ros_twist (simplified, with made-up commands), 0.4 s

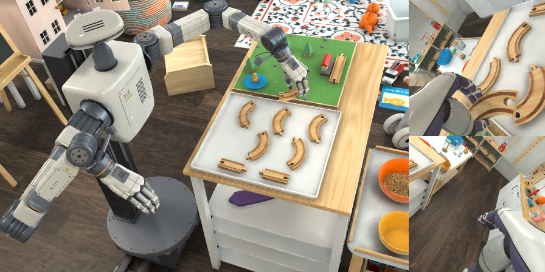R 356 -395 1073, 0 0 -100, 100 0 0, 96, tips 15 -12 123, 21 106 124, 4 106 125, -13 107 122, -28 104 102. L 626 328 915, 8 11 -99, -87 50 -1, 34, tips 15 -22 124, 23 -71 125, 6 -71 125, -10 -43 56, -22 -42 51. Base. Camera 920 -946 2069, -34 60 -72, 92 37 -13

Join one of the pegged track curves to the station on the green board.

right_twist: {linear: {x: 0.000, y: 0.000, z: 0.000}, angular: {x: 0.00, y: 0.00, z: 0.00}}
right_gripper: {position: 0.096}
right_thumb: {thumb_x: 0.000, thumb_y: 0.000, thumb_z: 0.000}
right_index: {index_x: 0.000, index_y: 0.000, index_z: 0.000}
right_middle: {middle_x: 0.000, middle_y: 0.000, middle_z: 0.000}
right_ring: {ring_x: 0.000, ring_y: 0.000, ring_z: 0.000}
right_little: {little_x: 0.000, little_y: 0.000, little_z: 0.000}
left_twist: {linear: {x: 0.141, y: 0.153, z: -0.006}, angular: {x: 0.01, y: -0.01, z: -0.38}}
left_gripper: {position: 0.019}
left_thumb: {thumb_x: 0.000, thumb_y: 0.000, thumb_z: 0.000}
left_index: {index_x: 0.000, index_y: 0.000, index_z: 0.000}
left_middle: {middle_x: 0.000, middle_y: 0.000, middle_z: 0.000}
left_ring: {ring_x: 0.000, ring_y: 0.000, ring_z: 0.000}
left_little: {little_x: 0.000, little_y: 0.000, little_z: 0.000}
cmd_vel: {linear: {x: 0.000, y: 0.000}, angular: {z: 0.000}}
